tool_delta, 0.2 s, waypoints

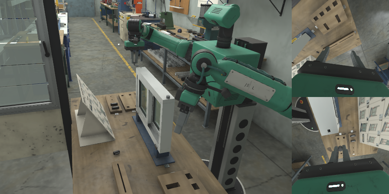R -61 403 1315, -1 100 0, -96 0 -30, 14. L 122 392 605, -23 97 -7, -38 -16 -91, 72. Base. Camera 1577, 1 44 90, 100 -2 0

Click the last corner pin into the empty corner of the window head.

R542482483501500500494 L500500500500500500500 B500500500
